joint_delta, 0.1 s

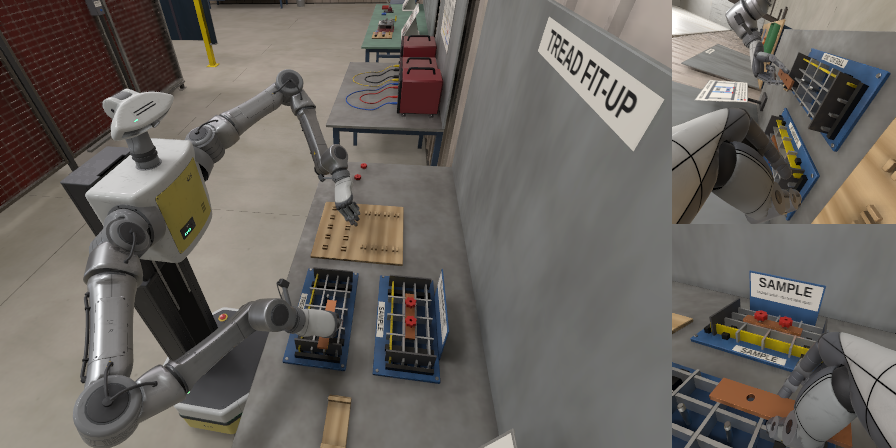R joints 43 72 -62 128 36 -46 90, 587 -202 87, 0 45 -89, 100 1 0, 11, tips 15 31 134, 16 68 135, 7 48 68, -11 47 60. L joints 94 76 -119 119 21 2 25, 619 182 152, 53 -11 -84, 3 99 -11, 6, tips 16 -35 135, 17 -66 135, 6 -47 80, -11 -44 71. Torso joints 747. Base. Camera 730 -753 959, -14 74 -66, 99 17 -3

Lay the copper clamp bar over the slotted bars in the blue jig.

R512434487527448422549489t503533487i506468485m500500500r500500500 L496500503500499499499499t500500500i500501500m500500500r500500500 T501 B500500500
